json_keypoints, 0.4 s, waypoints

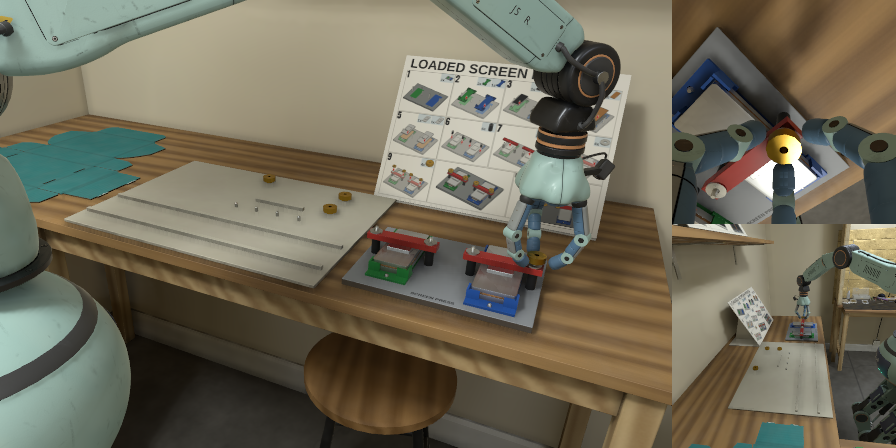R 446 -477 68, 0 0 -100, -95 -31 0, 32, tips 0 -24 146, 21 12 147, -21 12 147. Base. Camera -289 -496 424, 83 37 -42, 42 -91 3
{"arm": {"points": [445.9, -477.3, 188.4, 471.4, -469.1, 68.5, 421.6, -485.6, 68.3], "thumb": [0.0, -24.0, 146.4], "index": [21.5, 11.7, 147.0], "middle": [-21.1, 11.9, 146.7]}, "base": [0.0, 0.0, 0.000]}

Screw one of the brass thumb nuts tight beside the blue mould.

{"arm": {"points": [446.1, -477.7, 187.9, 455.7, -452.7, 68.0, 437.2, -501.9, 67.8], "thumb": [0.0, -23.3, 146.3], "index": [21.6, 11.7, 146.9], "middle": [-21.3, 11.9, 146.6]}}
